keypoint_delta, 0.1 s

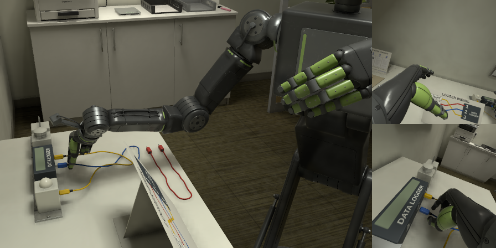R -342 673 1070, -32 94 -11, -30 1 95, 9, tips 14 30 124, 15 64 125, 7 44 67, -10 42 60, -22 40 54. L 185 226 589, -66 65 39, 62 16 77, 96, tips 15 12 123, 21 -106 124, 4 -106 125, -13 -107 122, -28 -104 102. Base. Camera 719, 1 45 89, 100 -2 0

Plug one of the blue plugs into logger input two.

R500500500499500505502500496t501500500i500500500m499500506r500499505l501500505 L500500500500500500500500500 B500500500
